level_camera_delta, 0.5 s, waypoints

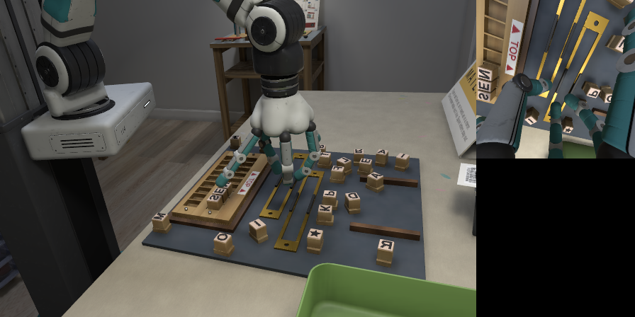R 52 333 594, 2 100 2, 57 1 -82, 28, tips 0 -22 147, 112 -36 129, 13 18 147, -13 18 147, -113 -36 129. Base. Camera 408, -4 45 89, 100 10 0

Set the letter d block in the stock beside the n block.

R594507472502590496499t500500500i500500500m500500500r500499500l500500500 B500500500
